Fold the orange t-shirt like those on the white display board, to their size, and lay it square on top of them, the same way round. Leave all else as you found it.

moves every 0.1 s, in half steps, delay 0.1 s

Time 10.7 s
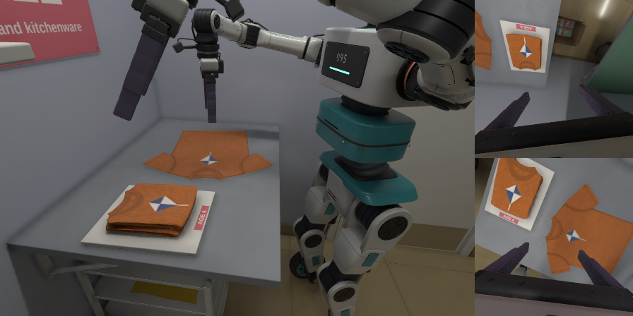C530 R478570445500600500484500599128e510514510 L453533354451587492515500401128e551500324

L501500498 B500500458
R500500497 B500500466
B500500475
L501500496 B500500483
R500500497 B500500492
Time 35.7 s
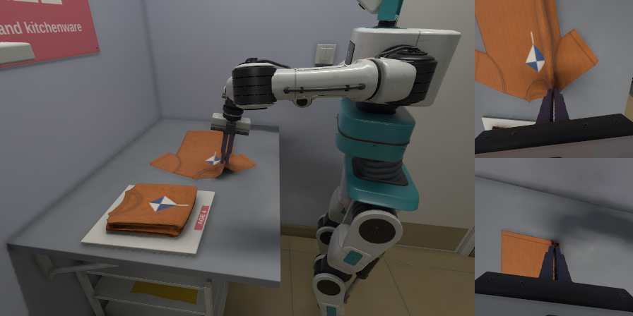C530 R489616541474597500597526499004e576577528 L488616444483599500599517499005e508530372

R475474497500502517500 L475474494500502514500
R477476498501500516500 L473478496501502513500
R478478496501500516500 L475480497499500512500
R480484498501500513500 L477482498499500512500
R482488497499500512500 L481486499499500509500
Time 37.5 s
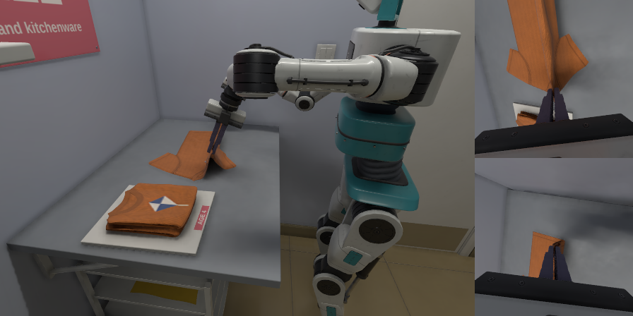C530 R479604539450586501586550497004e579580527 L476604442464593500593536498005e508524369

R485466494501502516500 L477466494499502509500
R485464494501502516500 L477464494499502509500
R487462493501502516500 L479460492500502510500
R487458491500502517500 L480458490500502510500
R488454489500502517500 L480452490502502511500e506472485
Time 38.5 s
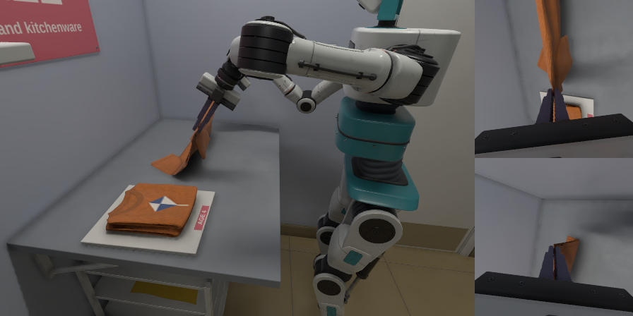C530 R472581534427568506568573495004e580582525 L466581438447585503584553494005e511514362

R503446485500504514500 L488444486500504510500
R506444485501504513500 L490444486500504510500
R509444484502504514500 L494444484500504510500
R513442482502504514500 L497444483501504508500
R516444482502506511500 L499444484501504508500
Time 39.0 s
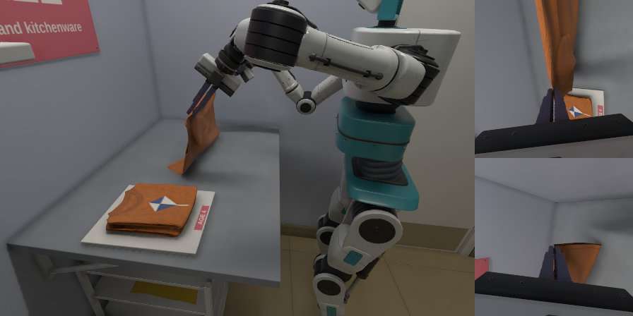C530 R474565530419557509557582494004e579583523 L463566433440579506579561491005e514509356

R517446483501506508500 L500446486501504508500
R518450486501504508500 L505448486501504508500
R518452488501502508500 L508452489500504507500
R521454488501502506500e488488506 L513456489500502507500
R524458490499502504500e490486507 L516458492501500506500e515480486
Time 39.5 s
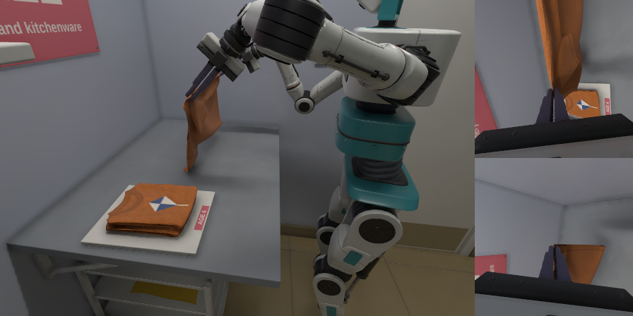C530 R479551526414550513550586492004e577581522 L464551430434575510574566488005e517505349

R526462491500502503500 L520462492501502506500
R526466494500502503500 L523466495
R526470494 L523470495500500503500
R522476496 L518476496500500503500
R514486498 L512486497
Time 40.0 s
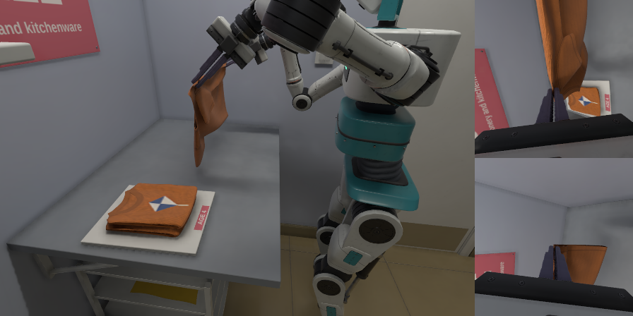C530 R486542524413548514547588492004e574578523 L470542428431572511571570488005e520500346

hold
R500500500
hold
hold
hold
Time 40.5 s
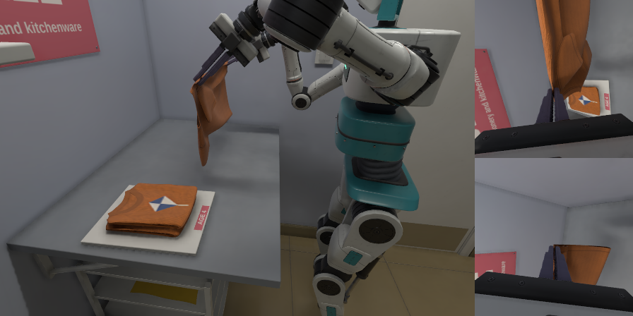C530 R487541524414548514548588492004e573577523 L471541428431572511571570488005e521500346

hold
hold
hold
hold
hold
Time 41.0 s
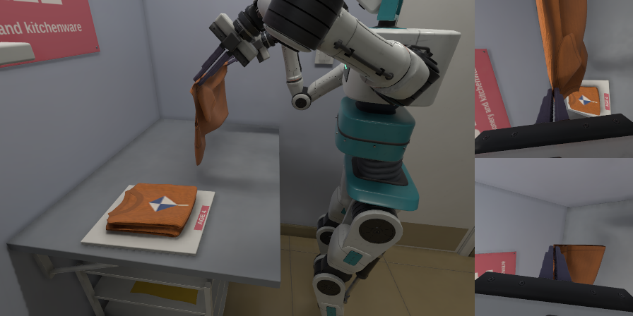C530 R487541524414548514548588492004e573577523 L471541428431572511571570488005e521500346

hold
hold
hold
hold
hold
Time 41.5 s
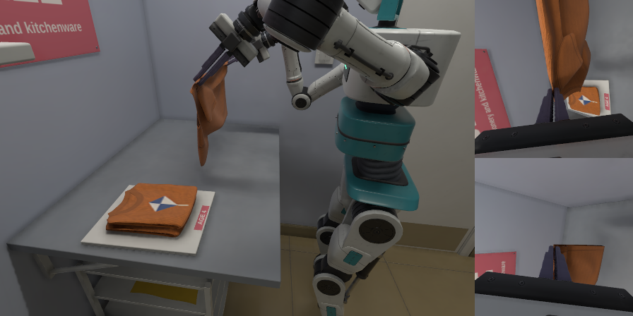C530 R487541524414548514548588492004e573577523 L471541428431572511571570488005e521500346

hold
hold
hold
hold
hold
hold
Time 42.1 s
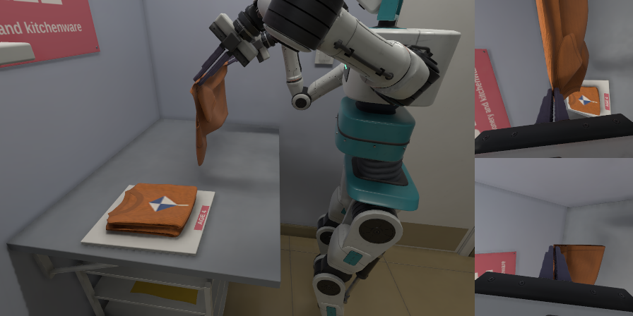C530 R487541524414548514548588492004e573577523 L471541428431572511571570488005e521500346

hold
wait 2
R493506503 L493506500
R486514502 L486514502
R480520503500500497500 L482520502
R480520503501500496500 L479520502
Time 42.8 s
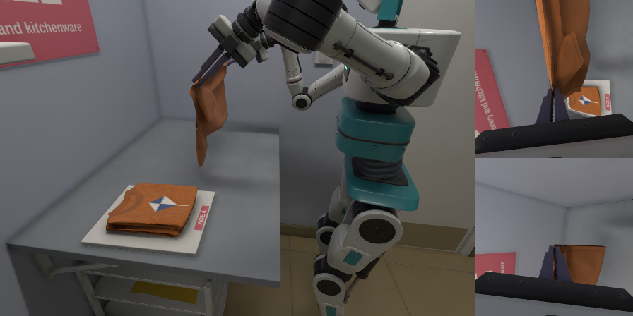C530 R486542524414548514548588492004e574578523 L470542428431572511571570488005e520500346

R478520504501500496500 L477520501
R475522504499502494500 L476522503
R472522505499502494500 L472522505
R472522505499500494500 L471522506
R471522506497500493500 L469522505500500500500
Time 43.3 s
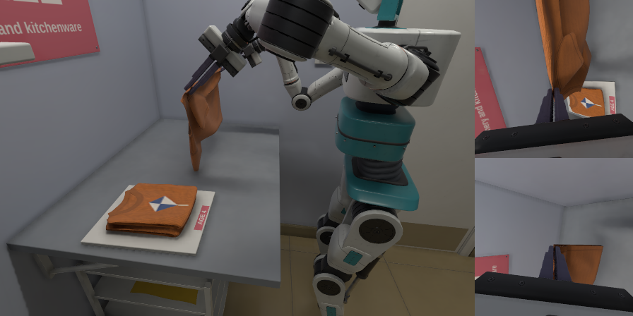C530 R479548525416553515552585491004e573578522 L463548429431572511571570488005e519504347

R468522507499500492500 L469524505
R467524506499500492500 L468526504500500497500
R468528504499500492500 L467526506
R469530505499500492500 L468530504
R468530507500500493500 L469530505e493510510
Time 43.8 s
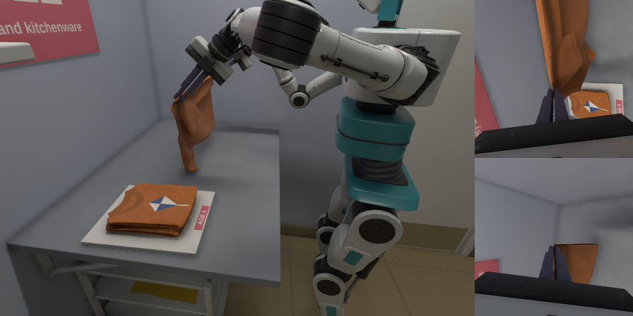C530 R470555526421560513559580490004e569575520 L454555430432573511572569488005e516507350

R469532505499500492500 L469532505500500500500e493510510
R471534506497500493500 L469534505e492514511
R471534506497500493500 L469536505500500497500e492514511
R469534505499500492500 L468534504
R467532506500500493500 L468532504
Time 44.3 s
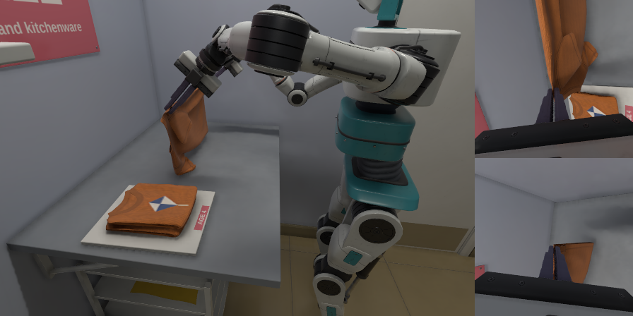C530 R462564528426566512565575489004e567572519 L446564432433574511573568488005e514511353

R467530506500500493500 L467530506500500500500
R467530506499500494500 L467528506501500498500
R465528507499500494500 L464528506
R467530506499500494500 L465528504
R468526504499500494500 L468528504498500499500
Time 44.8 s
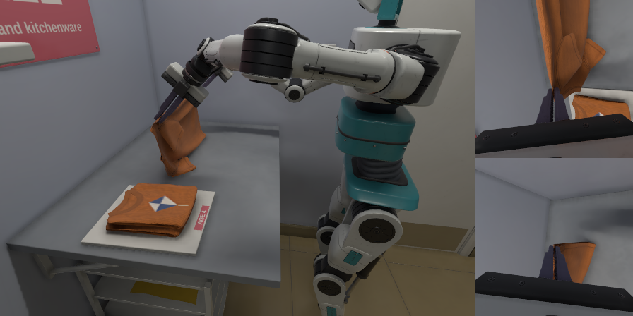C530 R453573530430571512570571488004e562566518 L436573433434575511574567488005e512515358

R471528506 L472530505
R474528506500500497500 L474528506
R477530505 L475530504
R478528504500500497500 L476528503
R479526505 L479528502
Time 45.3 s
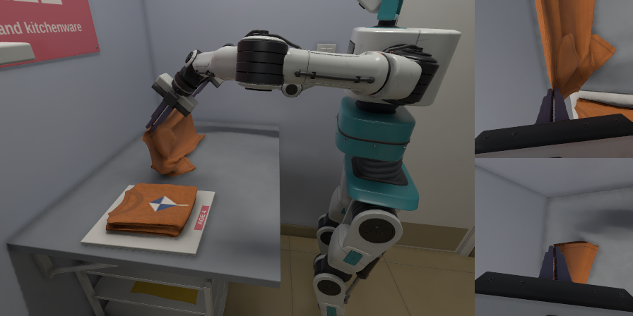C530 R445581531433574511573568488004e558561516 L428581435435575510574566488005e510519363

R480524503 L480524503
R483524503501502498500 L484522501
R486518502 L486520502
R494510501500500500500 L493512500
hold
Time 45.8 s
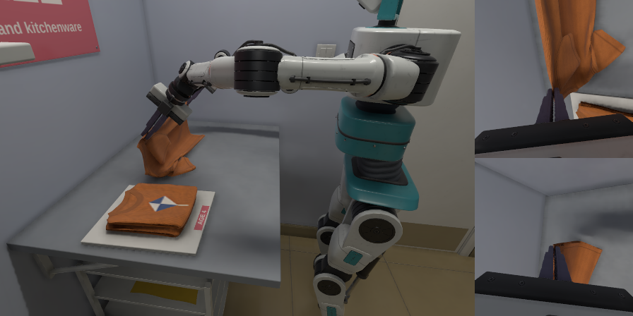C530 R440587532435575511574566487004e556556514 L423587435435575510574566488005e509523367

R500500503 L500498500
hold
hold
hold
hold
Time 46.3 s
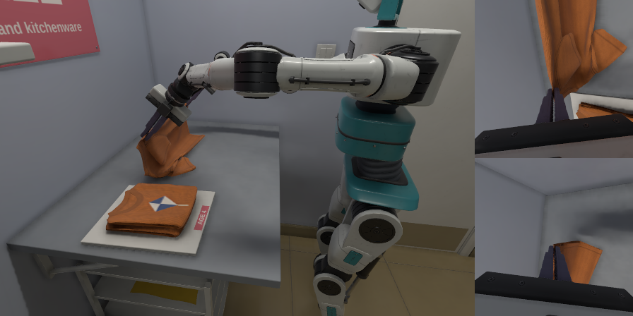C530 R439588532434575511574566487004e556557514 L423588435435575510574566488005e509524367

hold
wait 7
R503490500 L504490498
R508478499500500503500 L508478499500500503500
R511470498501500506500 L511470498
R513468499501500506500 L512466497500500503500
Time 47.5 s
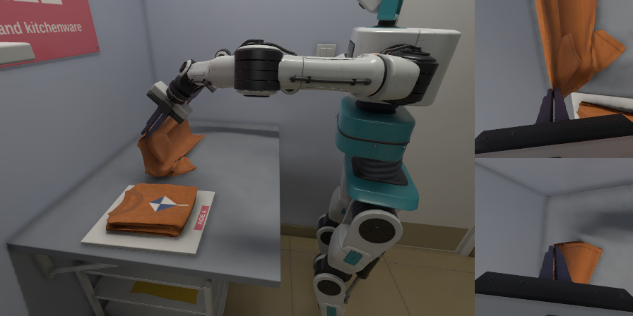C530 R441585531433574511573568488004e556557514 L424585435434574510573567488005e509522366

R514462498501500506500e512514514 L514462498500500503500
R517460497501500508500 L515460496500500503500
R517460497501500508500 L517458497502500504500e506474485
R517460497501500506500 L518460498501500506500
R516462499501500506500 L517462497
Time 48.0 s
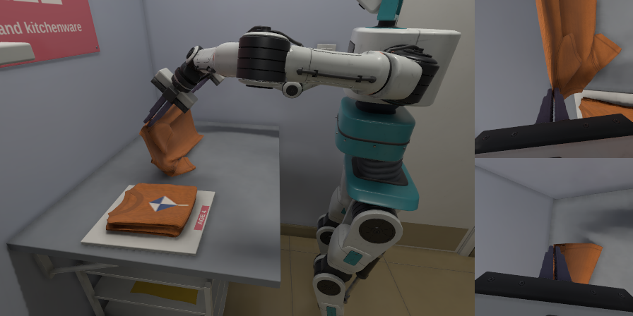C530 R445574531428569512568573488004e559562517 L429574435431572512571570488005e510517362

R516466499501500506500 L514466498
R514470498501500506500 L514470498500500503500
R511476498501500506500 L511476498
R506486499 L507486497
hold
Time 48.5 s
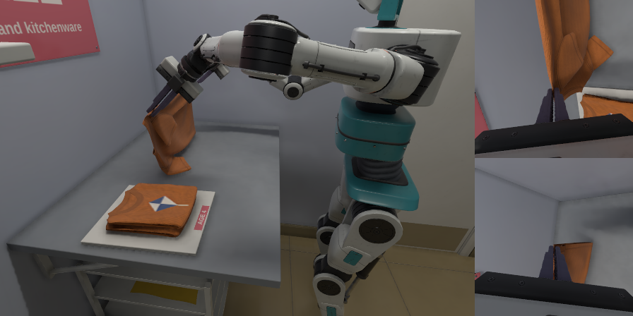C530 R448566530425565512564576489004e561564518 L432566434430570512569571488005e512513358

hold
hold
hold
hold
hold
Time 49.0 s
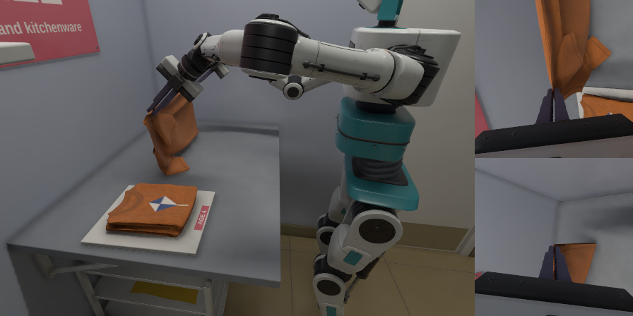C530 R448566530425565512564576489004e561564518 L432566434430570512569571488005e512513358

hold
hold
hold
hold
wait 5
R492502501500502503500 L492502501
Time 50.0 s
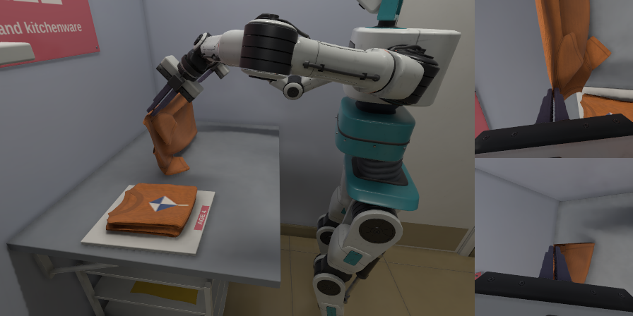C530 R448566530425565512564576489004e561564518 L432566434430570512569571488005e512513358

R483506503 L483506503500500503500
R478510504501500506500 L478508504
R477508505503500507500 L473510503500500503500
R474512506503500507500 L472512505500500503500
R471514506501500508500 L472514505500500503500
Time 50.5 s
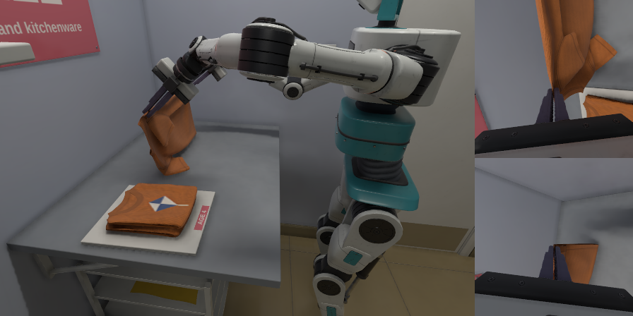C530 R444568531423562513561578489004e561564517 L428568435429569512568572489005e511515360

R471516506501500508500 L472516505499500504500
R472518505501500508500 L470518503
R472520505501500508500 L472522505502500504500
R472526505501500508500 L472526505502500504500
R472528505501500508500 L473528503
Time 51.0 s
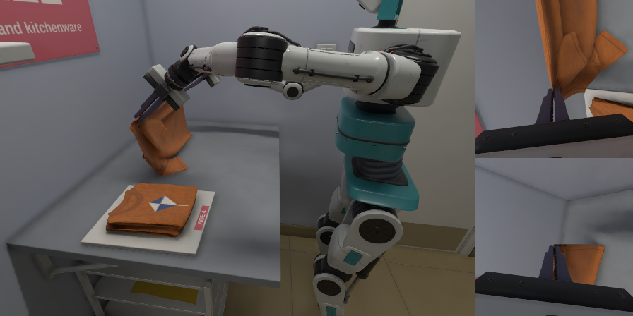C530 R436572532419556514556583490004e560564516 L420573436427567512566574489005e509518365

R474530506501500508500 L472528505499500504500
R477528505501500508500 L473528503
R477528505501500508500 L475528504500500503500
R475526504501500508500 L476526503502500504500
R478524504503500507500 L478526504
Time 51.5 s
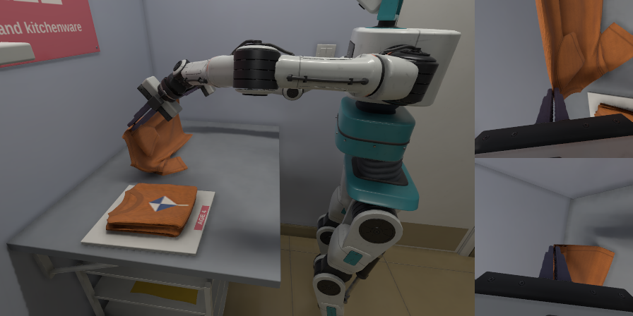C530 R429580534415550514549587492004e559564514 L413580437425565512564576489005e508523370

R480522503501500506500 L479524502500500503500
R482522504 L482522502499500504500
R485520504500502503500 L486520502
R486516502502502504500 L487516501
R493510500500500503500 L492508501
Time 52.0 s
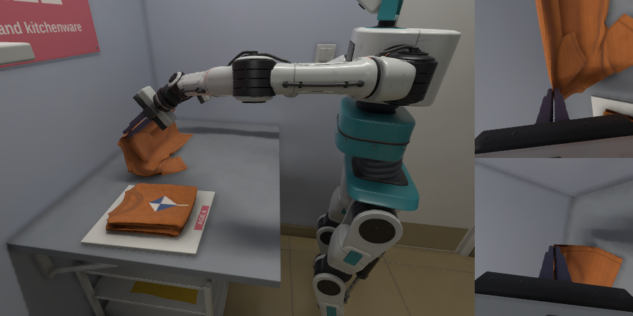C530 R423587535412546515545589492004e557560512 L407587438423563512562578489005e508528375

L497502500502500501500
hold
hold
hold
hold
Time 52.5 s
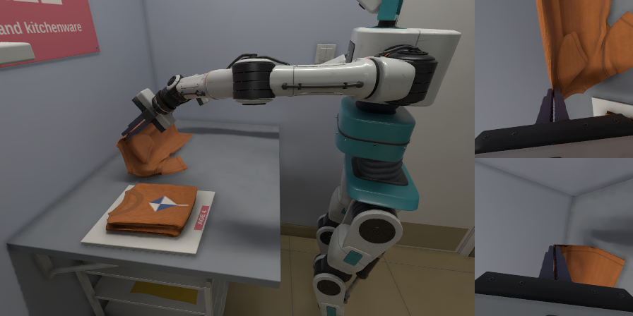C530 R423588534412545515544589492004e556559512 L406588438423562513562578490005e508529375

hold
hold
L500500500
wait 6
R506502499 L506500499
R512504497501500498500 L514502498499500502500
R517506497501500496500 L518502496
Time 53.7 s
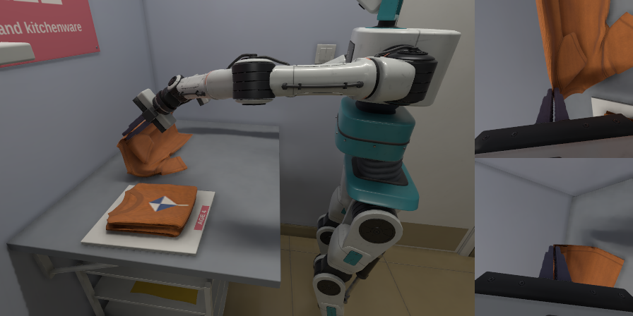C530 R423588534412545515544589492004e557560512 L407588438423562513561578489005e508529375

R520504497 L520504497
R521506498499500494500 L521506498501498498500
R521508498499500494500 L523508499
R522506496499500494500 L522508496500500497500
R525512496499500494500 L523512495
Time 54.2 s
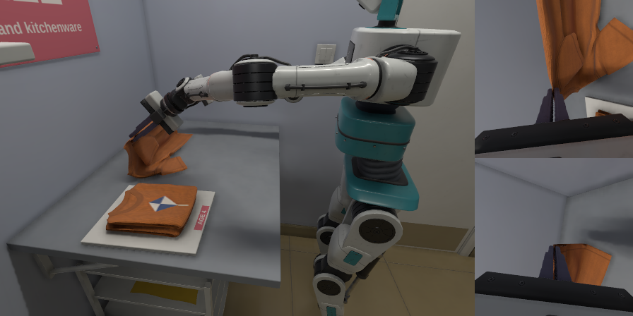C530 R429590533414549515548587492004e560566513 L413590438423562512562578490005e508529371

R525512496499500494500e509514501 L525512496e502494487
R525516496497500493500e515518510 L525516496
R525516496499500494500 L525516496
R527522497499500494500 L528522495500500497500
R525518496499500494500 L528520495
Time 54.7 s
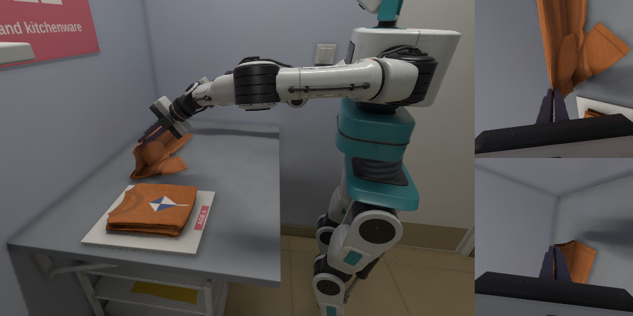C530 R436594532417554514553584491004e565572514 L420594436424563512562577490005e509529367

R528522495499500494500 L528522495
R528522495499500494500 L528524495500500497500
R528524495499500494500 L526524494
R527526497499500494500 L526526494
R527526497499500494500 L528526495498500499500
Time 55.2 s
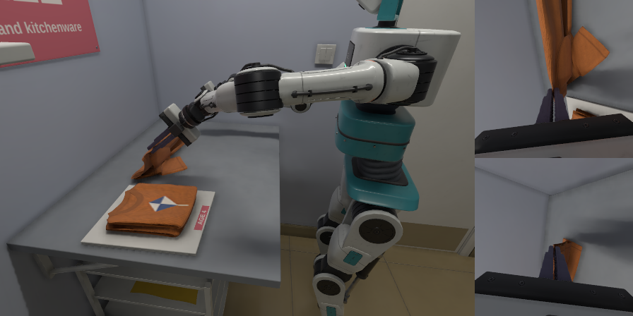C530 R443600531420558513558581490004e570578514 L427600435425565512564576490005e509531363

R525528496499500494500 L527528497500500497500
R525528496499500494500 L525528496500500497500e502502494
R525530496499500494500 L526530494
R526530494 L525528496500500497500
R525526496501500496500 L526528494
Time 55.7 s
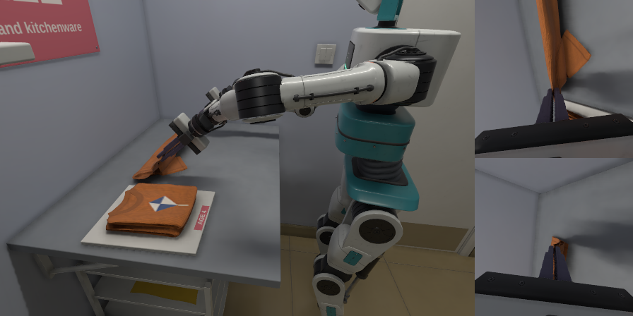C530 R450608530423562513561578490004e575583514 L435608434426566512565575489005e510534361

R525526496499500494500 L525526496
R525526496499500494500 L525526496498500499500
R524526497499500494500 L524524497
R524522497499500494500 L524522497500500497500
R522522496499500494500 L524524497
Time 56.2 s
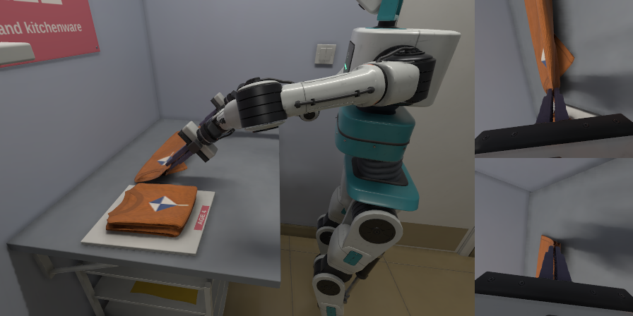C530 R457614529425565513565576489004e580587514 L441614433427567512566574489005e511537360

R522520496499500494500 L521520498
R522520496e518508506 L521520498
R522518496500500497500 L521520498500500497500
R522520496 L521518498
R518516498 L520516497
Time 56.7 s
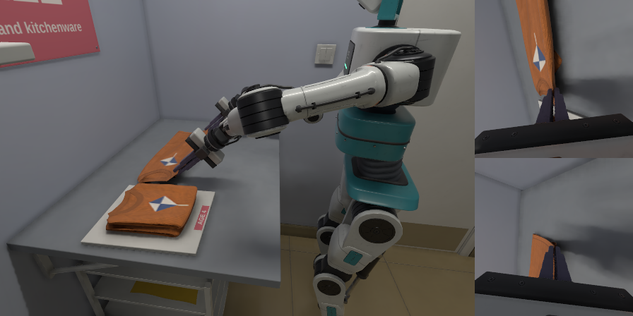C530 R464620528428569512568573489004e585590514 L447620432428569512568573488005e511540359

R517516497500500497500 L520516497
R517514497 L517514497501500498500
R514512498 L514512498500500497500
R508508499 L508506499
hold
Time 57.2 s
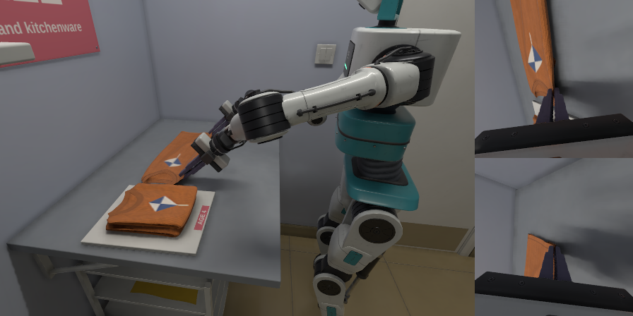C530 R468624527429569512569572489004e589593514 L452624432429569512568572488005e512542358

hold
hold
L500500500
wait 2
R503498500 L503500500
R507498497 L506498499
R510498500 L510498497
R513500499 L511498498
R511502498 L513500499
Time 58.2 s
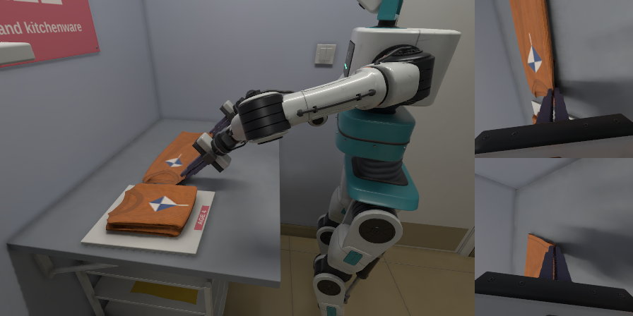C530 R469624527429569512569572489004e590593514 L453624431429570511569572488005e512542358

R510502500 L510502500
R508504499 L508504499
R508506499 L507506500
hold
L502502501
